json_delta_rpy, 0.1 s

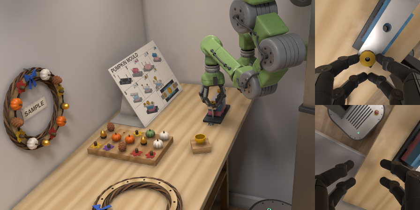R 269 -118 106, 0 0 -100, 69 72 0, 46, tips 18 -31 147, 18 31 147, -18 31 146, -18 -31 147. L 321 75 97, 1 -1 -100, -67 -75 0, 26, tips 21 21 146, 18 -22 146, -18 -7 146, -18 8 146. Base. Camera -491 1275 818, 62 -65 -44, -75 -65 -9

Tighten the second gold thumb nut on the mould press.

{"left": {"position": {"x": 0.2, "y": -0.5, "z": 0.4}, "rotation": {"roll": 0.2, "pitch": 0.0, "yaw": 1.2}, "grip": 0.26, "thumb": {"thumb_x": -0.1, "thumb_y": 4.4, "thumb_z": 0.3}, "index": {"index_x": 0.0, "index_y": -5.2, "index_z": 0.9}, "middle": {"middle_x": 0.0, "middle_y": -5.4, "middle_z": 0.5}, "ring": {"ring_x": 0.0, "ring_y": 6.4, "ring_z": 0.5}}}
